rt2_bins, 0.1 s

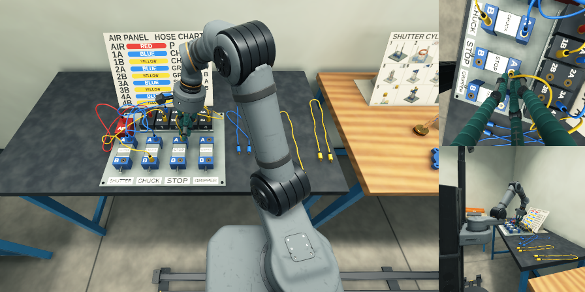R 495 296 75, -13 21 -97, 51 85 11, 16. Base. Head 0 55. Camera 12 169 689, 57 0 -82, 0 -100 0

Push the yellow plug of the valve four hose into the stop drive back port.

0 128 128 128 128 128 128 202 128 128 128 128 128
